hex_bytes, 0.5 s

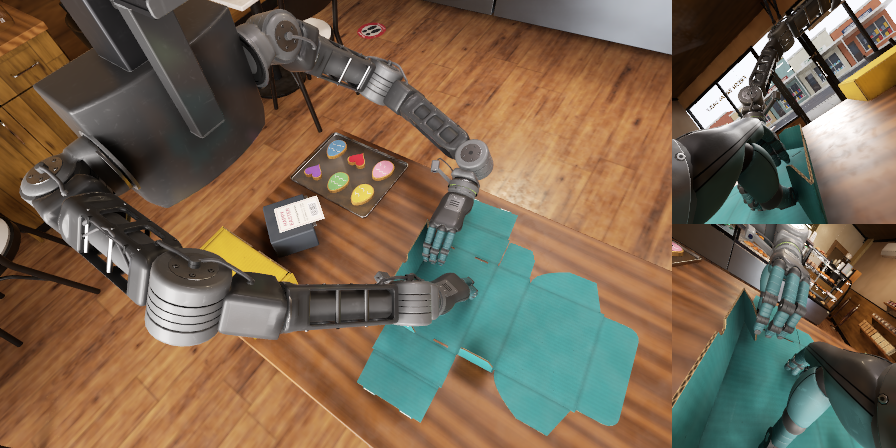R 118 823 333, 2 100 0, 82 -2 58, 96, tips 15 -12 123, 21 106 124, 5 106 125, -13 107 122. L 110 781 439, -25 85 -46, 41 53 74, 39, tips 14 -19 124, 21 -74 125, 4 -74 125, -12 -75 122. Base. Camera 839, -12 82 56, 99 14 0

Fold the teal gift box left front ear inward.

8008008008008008000008008008008008008008008008008008008006BE8C87398657FA8029A380F7F7800800800800800800800800800800800800800
